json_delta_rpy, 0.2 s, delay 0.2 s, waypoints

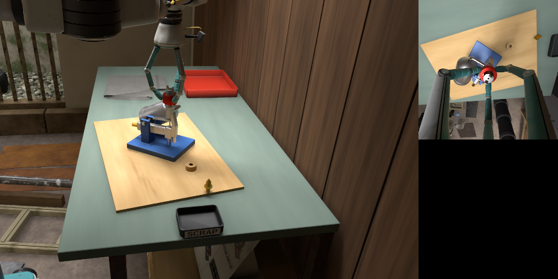R 606 29 193, 0 0 -100, -65 -76 0, 35, tips 0 -24 198, 21 13 199, -20 12 198. Camera 403 -923 562, 29 84 -46, 95 -30 5

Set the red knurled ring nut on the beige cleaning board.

{"arm": {"position": {"x": -0.5, "y": 0.3, "z": 1.6}, "rotation": {"roll": 0.4, "pitch": -0.3, "yaw": 62.6}, "grip": 0.12, "thumb": {"thumb_x": 0.0, "thumb_y": 24.7, "thumb_z": -8.5}, "index": {"index_x": -29.8, "index_y": -19.9, "index_z": -12.7}, "middle": {"middle_x": 29.6, "middle_y": -17.0, "middle_z": -12.0}}}
